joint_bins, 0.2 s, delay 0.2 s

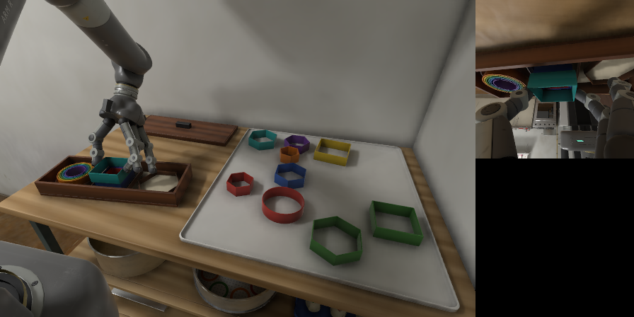R joints -23 52 -9 79 -14 103 71, 518 199 75, -60 4 -80, -9 -100 2, 78, tips 0 -52 176, 30 104 172, 0 49 178, -30 103 173. Torso joints 749. Base. Camera 15 -272 458, 82 21 -53, 24 -97 -2

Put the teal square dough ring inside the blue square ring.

128 131 128 128 131 124 129 106 128 128 128 128 128 128 128 128 128 128 128 128 128 128 128 128
